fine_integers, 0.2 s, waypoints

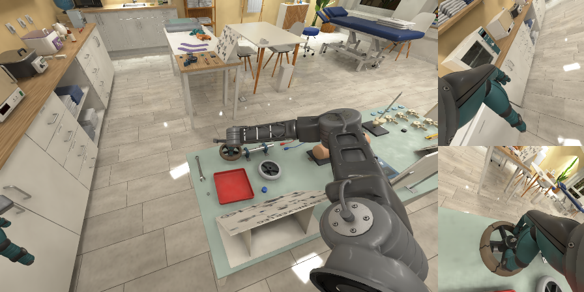R 452 -629 83, 0 0 -100, 36 -93 -1, 25, tips 16 20 107, 16 75 107, 6 44 74, -10 40 66. L 600 60 391, 0 0 -100, -100 0 0, 96, tips 15 12 123, 21 -106 124, 4 -106 125, -13 -107 122. Head -60 47. Camera 200 -69 766, 35 -59 -73, -86 -51 0
45155,-62856,8292,-30823,-5824,61,2470,1634,1952,10674,1640,7485,10735,602,4358,7421,-980,3995,6614,59973,6004,39058,22219,-22202,-10,9600,1511,1198,12309,2107,-10567,12423,400,-10621,12529,-1251,-10689,12155,-10393,8195

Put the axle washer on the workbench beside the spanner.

45177,-62843,8333,-30824,-5829,49,1687,1734,2552,10574,1740,6985,10735,647,4317,7411,-978,3994,6624,59972,6028,39055,22236,-22184,-10,9600,1511,1198,12309,2107,-10567,12423,400,-10621,12529,-1251,-10689,12155,-10365,8198
